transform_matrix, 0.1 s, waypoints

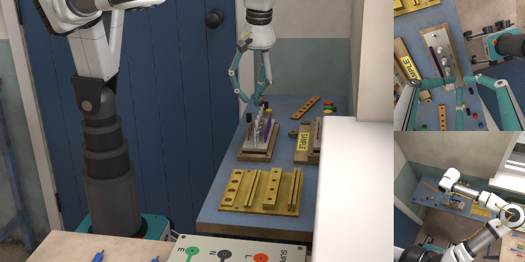R 472 -88 109, -11 13 -99, -67 72 17, 18, tips 0 -15 200, 13 8 200, -13 8 200. Base. Camera 668 -1287 569, -25 88 -41, 97 25 -7
matrix: -0.734 -0.671 -0.107 0.472 -0.679 0.722 0.129 -0.088 -0.009 0.168 -0.986 0.109; gripper: 0.018; thumb: 0.000 -0.015 0.200; index: 0.013 0.008 0.200; middle: -0.013 0.008 0.200
base: 0.000 0.000 0.000

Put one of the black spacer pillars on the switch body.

matrix: -0.551 -0.834 -0.023 0.452 -0.835 0.550 0.024 -0.011 -0.007 0.032 -0.999 0.089; gripper: 0.017; thumb: 0.000 -0.015 0.199; index: 0.014 0.008 0.200; middle: -0.013 0.008 0.199
